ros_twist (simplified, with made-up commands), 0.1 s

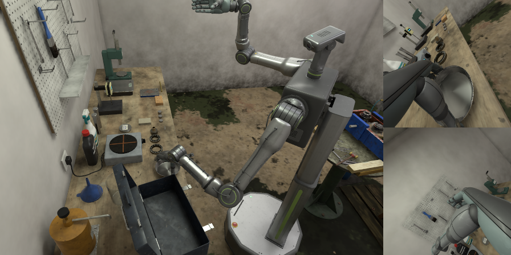R 705 -7 827, 20 98 -4, 98 -20 2, 114, tips 18 -13 147, 25 124 148, 5 125 149, -15 125 145, -33 123 122. L 588 473 30, 7 12 -99, -87 50 0, 114, tips 19 24 141, 25 -139 141, 4 -131 145, -15 -128 143, -34 -124 122. Camera -31 1230 1125, 41 -66 -62, -83 -56 5

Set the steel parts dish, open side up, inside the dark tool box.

right_twist: {linear: {x: 0.003, y: 0.003, z: -0.001}, angular: {x: 0.00, y: 0.00, z: 0.00}}
right_gripper: {position: 0.114}
right_thumb: {thumb_x: 0.000, thumb_y: 0.000, thumb_z: 0.000}
right_index: {index_x: 0.000, index_y: 0.000, index_z: 0.000}
right_middle: {middle_x: 0.000, middle_y: 0.000, middle_z: 0.000}
right_ring: {ring_x: 0.000, ring_y: 0.000, ring_z: 0.000}
right_little: {little_x: 0.000, little_y: 0.000, little_z: 0.000}
left_twist: {linear: {x: -0.007, y: 0.010, z: 0.115}, angular: {x: 0.00, y: 0.00, z: 0.00}}
left_gripper: {position: 0.114}
left_thumb: {thumb_x: 0.000, thumb_y: 0.000, thumb_z: 0.000}
left_index: {index_x: 0.000, index_y: -0.010, index_z: 0.000}
left_middle: {middle_x: 0.000, middle_y: 0.000, middle_z: 0.000}
left_ring: {ring_x: 0.000, ring_y: 0.000, ring_z: 0.000}
left_little: {little_x: 0.000, little_y: 0.000, little_z: 0.000}
